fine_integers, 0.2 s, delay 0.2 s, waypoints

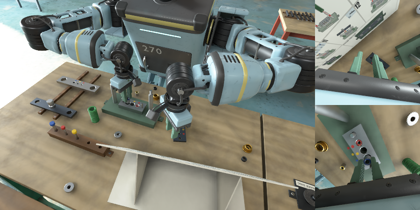R 325 -82 78, 0 0 -100, 97 -26 0, 18. L 465 161 133, 0 0 -100, -70 -71 0, 27. Base. Camera 827 227 617, -67 -22 -71, -35 94 4
32522,-8169,7783,-24881,-19127,31,1847,46484,16080,13277,-29048,11948,-23,2660,0,0,0

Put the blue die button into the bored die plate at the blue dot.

32508,-8195,6333,-24844,-19232,-46,993,46497,16057,13291,-29042,11951,62,2660,-61,27,1
